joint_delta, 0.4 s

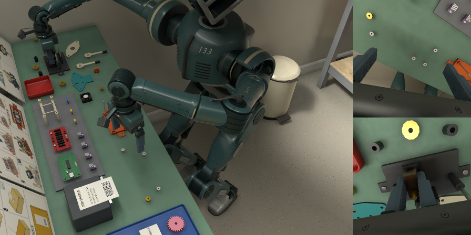R joints -49 107 44 82 -79 85 21, 437 -521 860, 0 0 -100, -29 -96 0, 19. L joints 109 28 -89 79 -75 103 -127, 508 134 991, 0 0 -100, 0 -100 0, 110. Torso joints 258. Base. Camera 899 772 1839, -47 -51 -72, -75 66 2

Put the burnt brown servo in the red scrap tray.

R497582513447554517511490 B500500500
